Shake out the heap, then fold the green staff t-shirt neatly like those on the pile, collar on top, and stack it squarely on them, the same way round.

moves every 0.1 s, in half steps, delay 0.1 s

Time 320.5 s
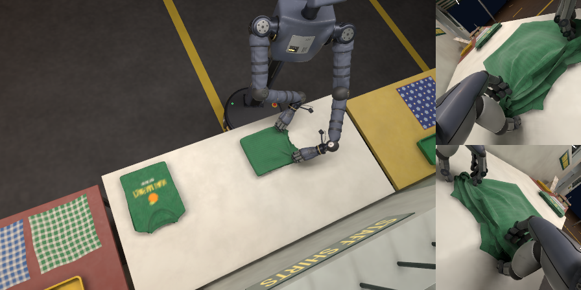C568 R647890436489597481448478418039t514519624i521572626m504574625r487574621l473575609e593819453 L668890387478597495596522519039t515481624i521426625m504426625r487426622l473423610e714824464

Rt501504500i500494500m500495500r500495500l500495500 L500510500501500506500t500496500i500505500m500505500r500505500l500503500
R495512497495500505500t501504500i500494500m500495500r500495500l500495500 L500510500499502506500t500497500i500505500m500505500r500505500l500503500
R495512497493500505500t501504500i500494500m500495500r500495500l500495500 L498512500499502506500t500497500i500505500m500505500r500505500l500503500
R495510497493500505500i500493500m500494500r500495500l500495500 L498512500499500506500t500497500i500505500m500506500r500505500l500504500
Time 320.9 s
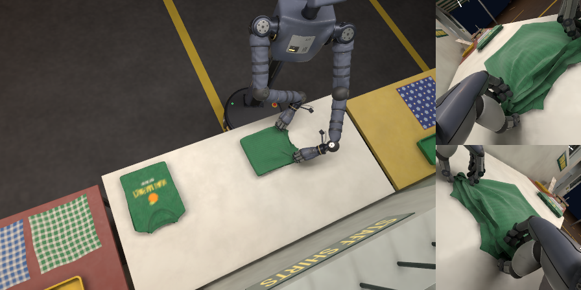C568 R647890436487597478448474418029t515523624i521566626m504568626r487568621l472569609e594820454 L668890387475597494595526518030t516477624i521432626m504431626r487432622l473426610e714824464

R495512497493500507500t500503501i500493500m500494500r500495500l500495500 L498512502499500508500t499497501i500506500m500506500r500505500l500504500
R498510498493500507500t500503501i500493500m500494500r500495500l500495500 L500512502499500510500i500506500m500506500r500505500l500504500
R498512498493500507500i500492499m500494499r500495500l500495500 L500514502499500510500t500497501i500506500m500506500r500505500l500505500
R497512496491500507500t500504500i500492499m500494499r500495500l500496500 L500516500499500510500t500496500i500506499m500506499r500505500l500505500
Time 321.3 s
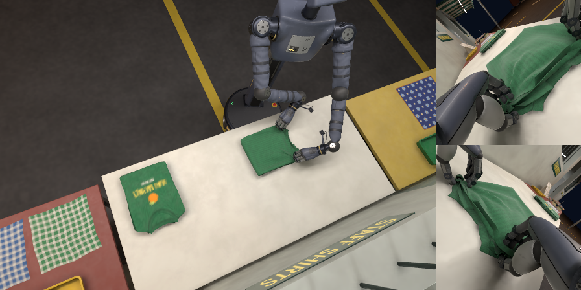C568 R647890436484595473449469420018t515528624i521560626m504563626r487563622l472563609e597820455 L669890387469595493593531519021t515473624i521437626m504437626r487437622l473430610e713824463

R495512497491500505500t500504500i500492499m500494499r500495500l500495500 L498514500499500508500t500496500i500507499m500507499r500505500l500506500
R495510497493502505500t500504500i500493499m500495500r500495500l500495500 L498514502499500508500t500497500i500506499m500507499r500506500l500506500
Rt499503500i500493499m500495500r500495500l500495500 Lt499497500r500506500l500506500
R498510498498500502500t499503501i500493499m500495500r500495500l500495500 L498512502501500504500t499497500i499505500m500506499r500506500l500506500
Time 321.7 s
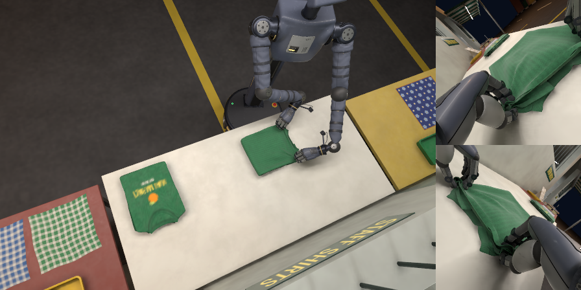C568 R647890436481593468450463422007t516533624i521554626m504557625r487557622l472557609e599821456 L669890387464593492591537518011t516468624i522443625m504442626r487444622l473438610e712824463

R498510498498500502500t499504500i500493498m500494499r500495500l500495500 Lt499497500i499505500m500507499r500506500l500506500
Rt500499500i499495498m500494499r500494500l500495500 Lt499496500i499506500m501502499r500506500l500506500
Ri499498499m500493499r500494500l501495500 L498514500t500501500i500507499r500505500l500506499
Rm500493499r500494499 Li500508498l500506499
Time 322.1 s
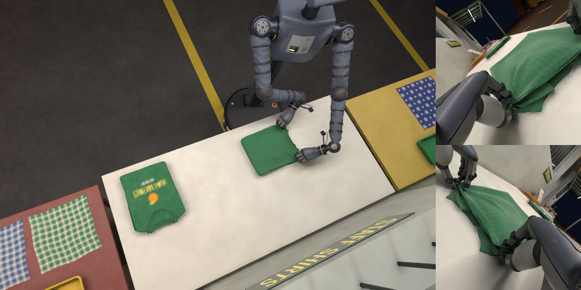C568 R647890435480592467450461422004t515533624i521550625m504553626r487551623l472551609e599821457 L668890387462592492591538518008t516467624i521445627m504443626r487452622l473446610e711823462

Rt500510498i499493498m501497498 Lt500491498m500506498l500505500
Rt502523492i499486494m501494495 L500512502t501477492i499514494m500509496
Rt504535485i498480491m501491494 Lt503466485i498520491m500511495
Rt504535483i496478489m501489494 Lt503465483i497521490m501511495
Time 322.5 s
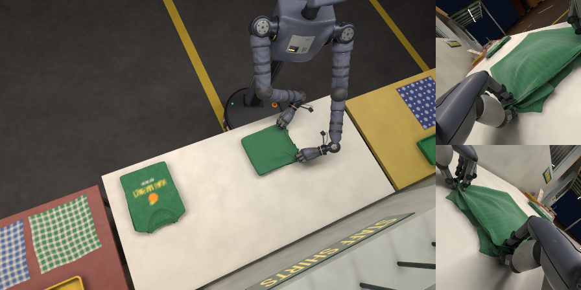C568 R647891435480592467450461422001t516535624i525549625m504553625r487549622l473549609e599821457 L668890387462592492591538518004t516465624i522447626m504445625r487453622l472450610e711823463

Ri493481491 L500512502m501511495
R498510500i496479490 Li498522490
Rt505534483 Lt503467484m501512495
Rt505535483 L500514502
R498512498m500489495 Lt503466484i497523490
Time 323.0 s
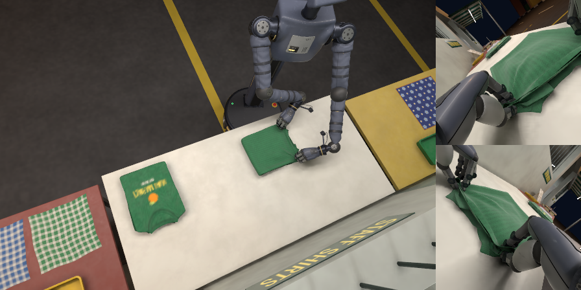C568 R647891435479592467450461422001t514536624i522550625m505553625r487549622l473549609e599821457 L668890387462592492590539518002t516464624i522447626m504446626r487453622l473451610e711823462

Lm501513494
L500514502t503466483
Lt503465483i497523489
Lm500513494
hold
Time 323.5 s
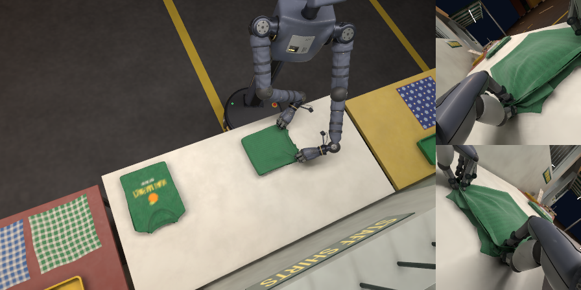C568 R647891435479592467451461422001t514536624i521550625m505553626r487549622l473549609e599822457 L668890387462592492590539518002t517464624i522448626m505446626r487453622l473451610e711823462

hold
R496504499506500497500 L500506502501500496500
R495496497509500495500e477502495 L498500500503500492500
R495490497509500495500 L496494501505500491500
R496486499509500495500e475502495 L496488501503500492500
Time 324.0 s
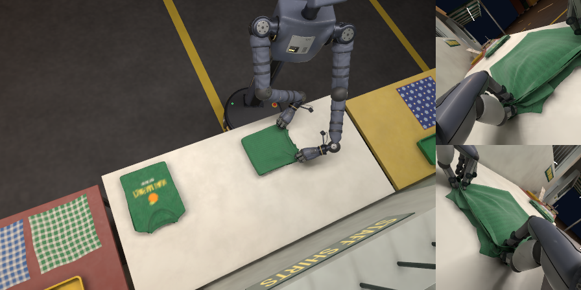C568 R647890435482594471450465421001t514535624i521550625m505553626r487548622l473549609e596821456 L668890387465594493592535518001t517463624i522447626m505447626r487453622l473451610e713824464

R496484499509500495500e473504498 L496484501501500492500
R496484499509500495500m500489494e476502499 L498482500501500492500
R498482498509500495500e478500499 L496482499503500492500
R498484498507500495500e480502499 L496486499503500494500t503465482
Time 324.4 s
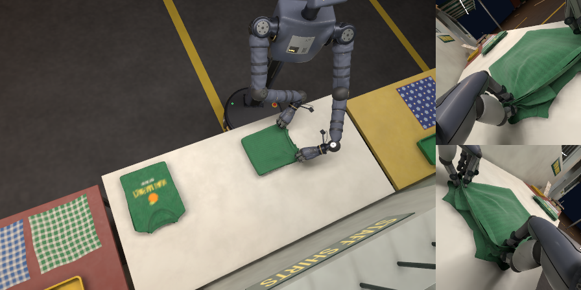C568 R646886435486596477448473419001t514535624i521550625m504552626r487548622l473549609e590822455 L667886387471596494594529519001t517463624i522447626m505447626r487453622l473451610e716824465

R498490498e488502500 L498490498
L500496500500500498500
hold
hold
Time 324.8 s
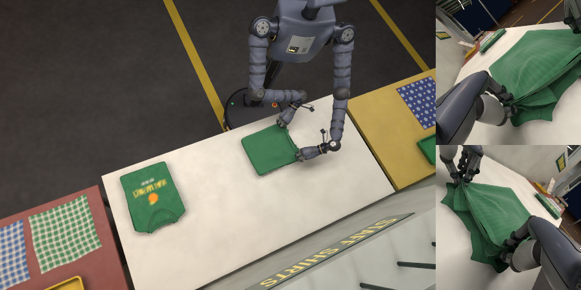C568 R646884435487597480448476418001t514535624i521550625m504552626r487548622l473549609e589822455 L667884387474596495594526519001t517463624i522447626m505447626r487453622l473451610e716824465

hold
hold
hold
R496504499502504500500 L496504499500498500500
R491506495504510499500 L493506495500496498500
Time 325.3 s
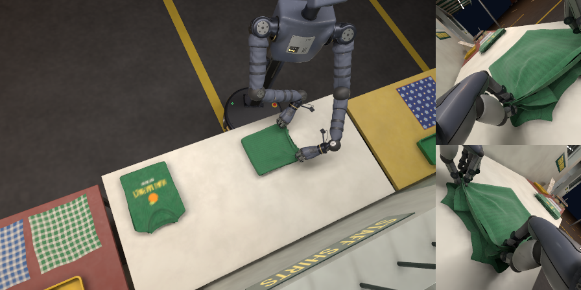C568 R645885434487597481446477419001t514535624i521550625m504552626r487548622l473549609e589822455 L666885387474596495594526520001t517463624i522448626m505447626r487453622l473451610e716824465

R489508493504512499500 L491508495
R489508493502510498500 L491506495500496498500
R489508495502510498500 L491506495500496498500
R491508495502510498500 L491506495500496498500
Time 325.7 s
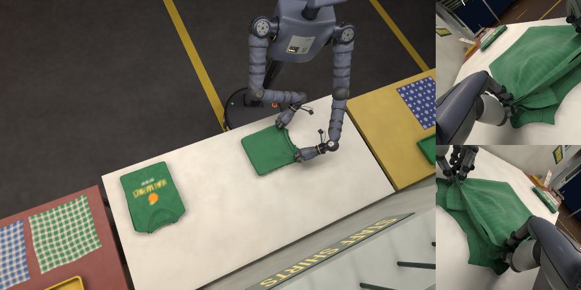C568 R643887433487598484439479423001t514535624i521550625m504552626r487548622l473549609e588823456 L665887386476597494594525523001t517463624i522448626m505447626r487453622l473451610e714824465

R494504497 L495504497
R498502498500502500500
R500500500
hold
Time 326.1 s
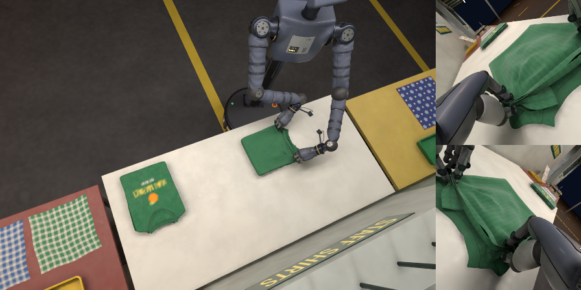C568 R643887433487598484438480424001t514535624i521550625m504552626r487548622l473549609e588824457 L664887385476597494594525524001t517463624i522448626m505447626r487453622l473451610e714824464

hold
Rt505531486i498482491m500492495r500502500l499502501 L498500500502498500500t503468485i497520491m500510495r500498500l499498500
R498498500t502511496i499500499m500506499r500509501l497513502 L498498500t500488495i499502498m499495498r499489501l497490502
R500496502t501485501i500523501m500518500r499526502l497527502 L500496500500500498500t499514500i499478501m499476501r499472502l498471501
R502494502502500498500t501475501i500529501m501528501r499530501l499529500 L502496502501500496500t499527501i499471499m499471500r500467500l500469500
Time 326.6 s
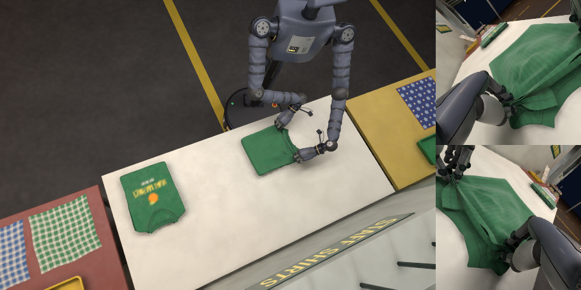C568 R643887433487598484438480424002t514537623i521552626m503556625r487553622l471556611e588824457 L664887385477597494594524525003t516462624i522445627m504443626r487447622l471445611e714824465

R505494503504500497500t501469501i500533499m501524500r501522499 L502494502501498496500t499532501i499472498m500477499
R503494504504500497500t500483500i500517499r502509498l501510499 L504494501501498496500t499519500i500485498r502489498l501489498
R503494504504500497500t500494499i500506498m500505499r501507499l502507499 L504494501501500496500t500505499i500495499r501496499l501495499
R502494502504500497500t500501500i500499500l502505499 L504494501501500496500m500499500l501497499
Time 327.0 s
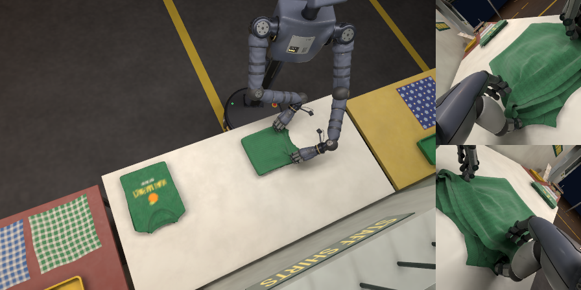C568 R643885434489598487437482424059t515509624i521584626m505582625r488579622l470582610e587823456 L665885386480598495594521526059t515491624i521416625m504417625r487418622l471417610e716824465

R504494501504500497500i500499500r500504500 L502494502501498494500i500501500
R504492501503500495500 L502492502501498494500r500499500
R502484500505500495500 L500480502501496494500
R498474498507500495500 L498470500503492492500
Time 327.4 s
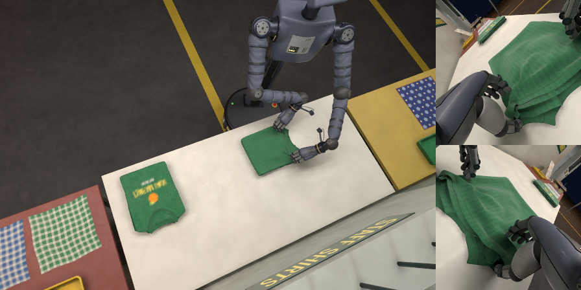C568 R644884434491599490437486423057t515511624i521583626m504583625r488583622l472586609e586823456 L666884386484599496595516527057t515490624i521417625m504417625r488417622l472415609e718824466

R498470498509500493500 L496466499505490489500
R497472496509500493500e484486486 L494468499505490489500
R497474494507500493500 L494472499505490489500
R497474494507500495500 L494476497505488489500
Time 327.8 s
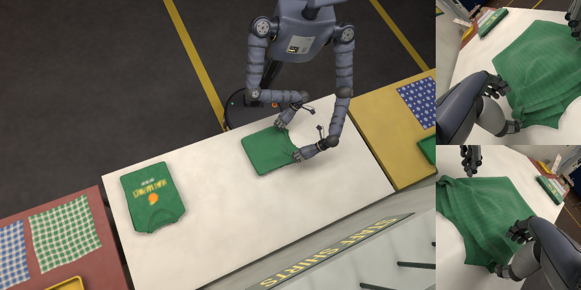C568 R644877434496600496437494423057t515511625i521583626m504583625r488583622l472586609e582820453 L665877386492600498594508534057t515489624i521417625m504417625r488417622l472415609e721822465

R493476493507500495500 L489478495505488489500
R488478490507500493500 L483480494505490491500
R482480484509500493500 L479482491503490492500
R480482485507500495500 L479486491503490492500
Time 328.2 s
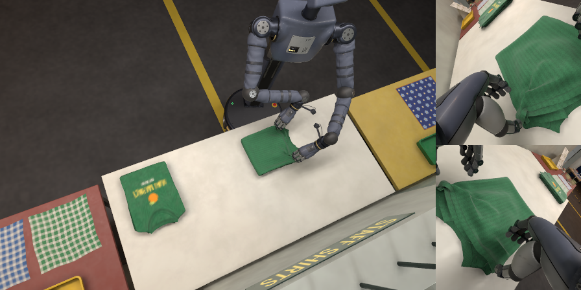C568 R642872431502600502437503423057t515511625i521583626m504583625r488583622l472586609e577818452 L662872385501600501590499543057t515489624i521417625m504417625r488417622l472415609e719820463

R487490492504500497500 L487492494
L496496499500498498500
R502500500 L502500502
hold
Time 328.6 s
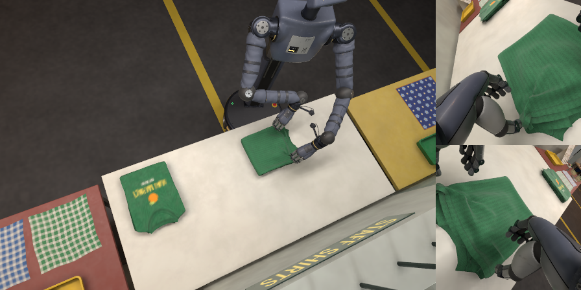C568 R640870430503600504437505423057t515511625i521583626m504583625r488583622l472586609e574817451 L661870384503600502589496546057t515489624i521417625m504417625r488417622l472415609e718820461

hold
hold
B501500496
B506500484
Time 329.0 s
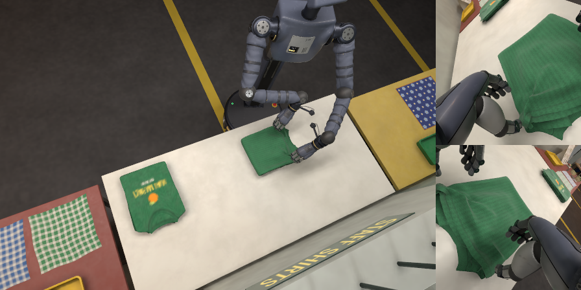C568 R640870430503600504436505423057t515511625i521583626m504583625r488583622l472586609e574817451 L660870384503600502589496546057t515489624i521417625m504417625r488417622l472415609e718820461

B512500468
R495502497 L495502495502500500500 B517499453
L493504495 B521499441
B524499435
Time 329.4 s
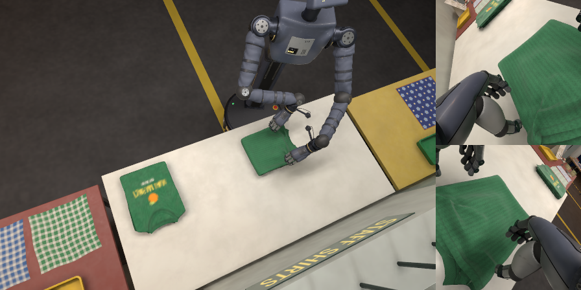C568 R628870425503600503428505431057t515511625i521583626m504583625r488583622l472586609e563817453 L643870376503600502593497536057t515490624i521417625m504417625r488417622l472415609e707819444

L496500501 B524499434
R500498502 B523499436
B520499444
L502498502 B516499455
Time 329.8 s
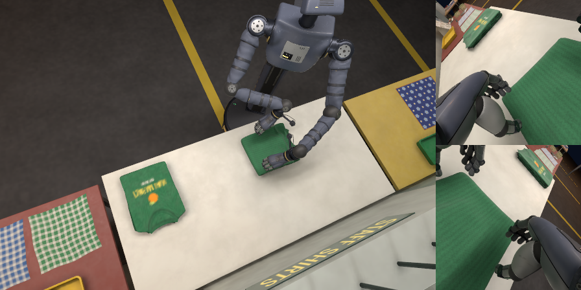C568 R606870418504600503416505446057t515511625i521583626m504583625r488583622l472586609e548817459 L611871368504600501599496517057t515489624i521417625m504417625r488417622l472415609e687819422

B511499471
B505500488
R506498501 L508498501
hold
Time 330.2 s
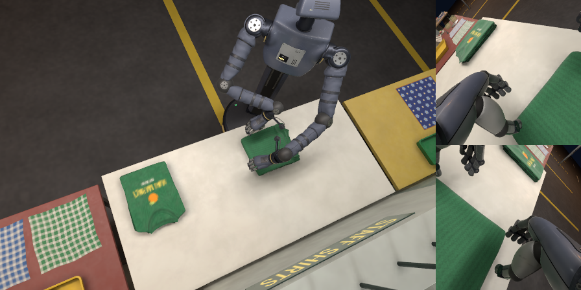C568 R597870417505600503412505452057t515511625i521583626m504583625r488583622l472586609e544817461 L599871366504600501599496509057t515489624i521417625m504417625r488417622l472415609e681819416

L502498502
hold
hold
R484500488502500498500t500505500i500495500m500495500r500495500l500496500 L503502494500496498500t500498500i500501500r500505500l500505500
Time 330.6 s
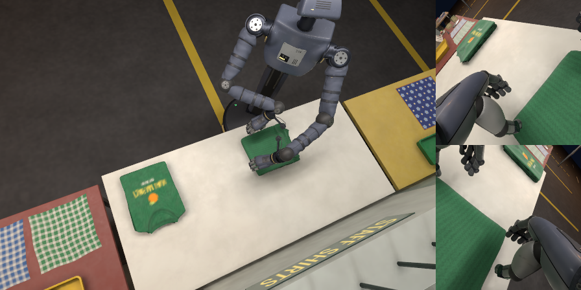C568 R598870417505600502412505452057t515511625i521583626m504583625r488583622l472586609e545817461 L599871366504600501599496510057t515489624i521417625m504417625r488417622l472415609e682819417

R471502478502498498500 L510502486501492496500t500489500i500505500m500503500
R466504472501498496500t500501500i501500500m499500500r500496500l500496500 L512504482501490496500t500496500i500504500r500503500l500503500
R466506474501498496500t501509499i500496500m500498500 L508508485499488496500t500491500i500505500m500503500r500501500l500501500
R471508478501498496500t500500499i500499500m500500501 L508512485499488496500t501480496i500512499m500507499
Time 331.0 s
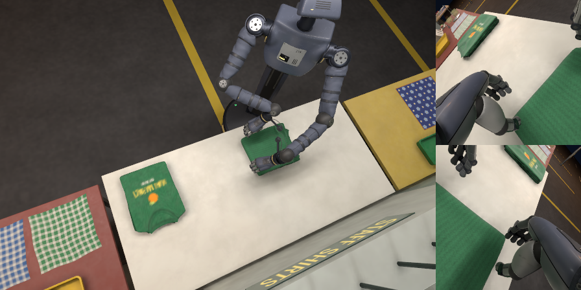C568 R592871412507600504413508451051t515514625i521580626m504580625r488579622l472581609e540815462 L601871363506600502599493516048t515483624i521421625m504419625r488421622l472419609e681819416

R473510480502498498500t501508499i500494499m500497499 L508514487501490494500t500502500i500501500m500502500
R477512483502498498500t500497501i500501500m500499500 L507514489501490494500i500497500
R480512485501498496500t500498501i500501500 L507516491499490496500
R482516486501500496500 L507518491499490496500
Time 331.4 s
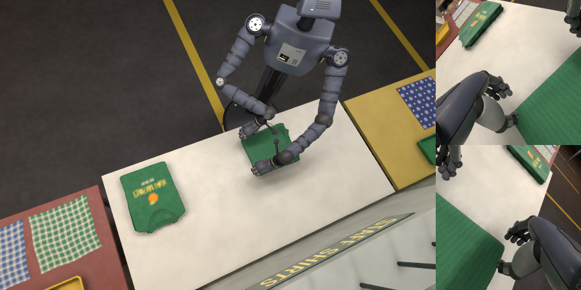C568 R586874408510599506414511450045t515517625i521578625m504578625r488579622l472581609e537815463 L603875360510599503596489525046t515483624i521422625m504422625r488421622l473419609e680819416

R486518490501500496500 L505520493501492496500
R489526491e496498503 L503522494501494496500
R489532491501500496500 L503528494501494496500
R493534495503500495500 L501530496499496496500
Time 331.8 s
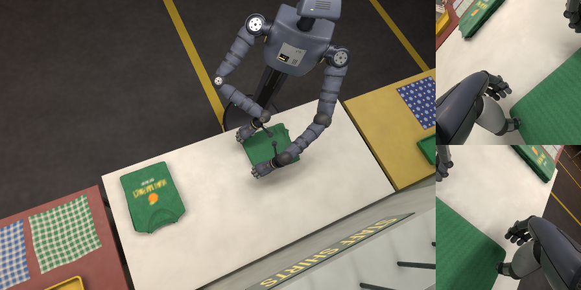C568 R583879406513599507415514450047t515516625i521578625m504578625r488579622l472581609e536815464 L604880359513599505594486530048t515485624i521422625m504422625r488421622l473419609e677818416

R496536499 L502532498499498496500
R500534500 L502532500500498498500
R502532500 L502528502
R502520500 L500516502
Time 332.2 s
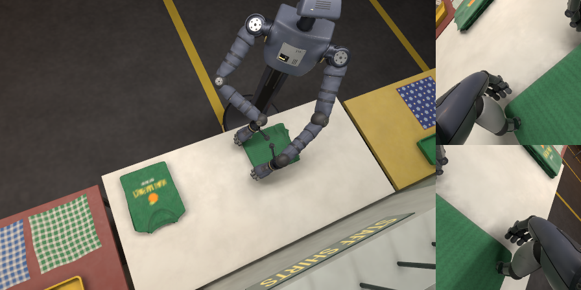C568 R583887405514599508415516450047t515516625i521578625m504578625r488579622l472581609e538817466 L605887359515599505594484531048t515485624i521422625m504422625r488421622l473419609e674819417

hold
hold
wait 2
R502500500 L502502500
R502504502 L502504500
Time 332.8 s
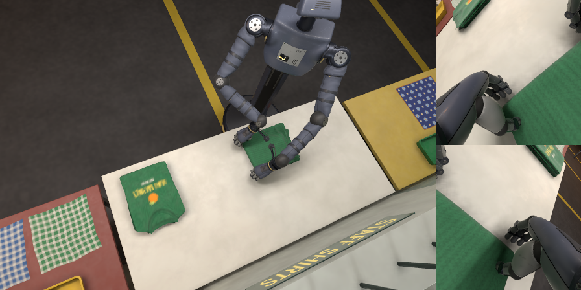C568 R583888405514599508415516450047t515516625i521578625m504578625r488579622l472581609e538818466 L605888359515599505594484531048t515485624i521422625m504422625r488421622l473419609e674820417

R502508502 L502506500
R500508502 L500508500
R500508502 L500508502
R500508500 L500506502
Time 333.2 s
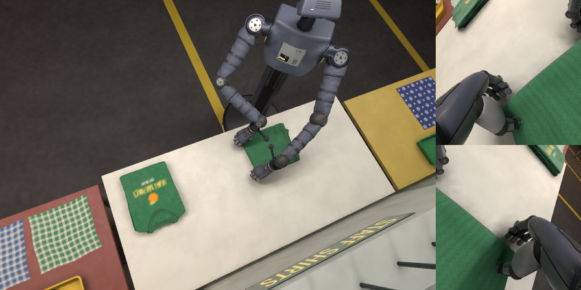C568 R583890406514599508415516450047t515516625i521578625m504578625r488579622l472581609e539819466 L605890359515599505594484531048t515485624i521422625m504422625r488421622l473419609e673820418

R502508500 L502508500
R502508502t500499500 L502508500
R502508502 L502506500
L502508502
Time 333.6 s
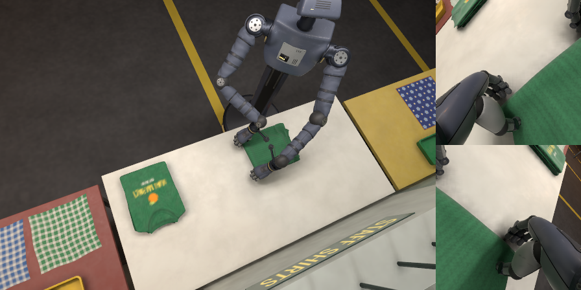C568 R583891405513599507415515450047t515516625i521578625m504578625r488579622l472581609e539819466 L605891359515599505594485531048t515485624i521422625m504422625r488421622l473419609e673820418

R500508502t500499499
Li500500501
Lt500500501
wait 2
Rt500505501i500495500m500495500r500495500l500496500 L502508500502500498500t500494500i500506500m500505500r500505500l500506500
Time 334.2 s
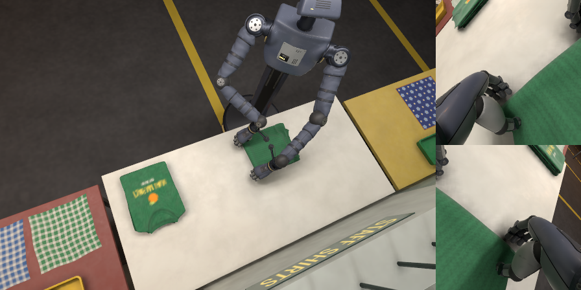C568 R583891405513599507415515450048t515515624i521578625m504578625r488579622l472581609e539819466 L605890359514599504594485531048t515485625i521422626m504422625r488421622l473419609e673820418

R500510502 L502510500
R500510502504500497500m500495500r500495500l500496500 L502510500501500496500m500505500r500505500
R503510504503500495500t500505500i500495500m500495500r500494500l500496500 Lt500494500i500506500m500505500r500505500l500505500
R500510502503500495500t500505500i500496500m500495500r500494500l500496500 L502508502503500495500i500506500m500505500r500506500l500505500
